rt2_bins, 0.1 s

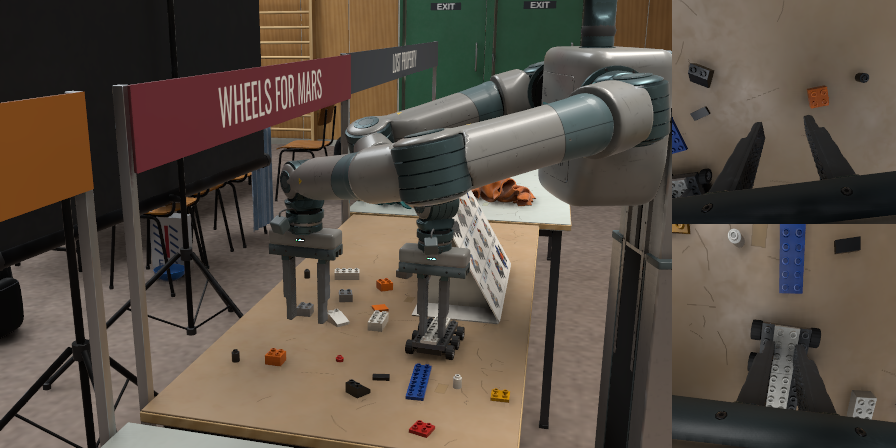R 387 134 50, 0 0 -100, 92 -38 0, 25. L 631 170 102, 0 0 -100, 92 -38 0, 52. Base. Camera 612 1474 623, -3 -97 -26, -100 3 -1

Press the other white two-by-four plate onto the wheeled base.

0 128 128 128 128 128 128 255 128 128 128 128 128 128 152 128 128 128
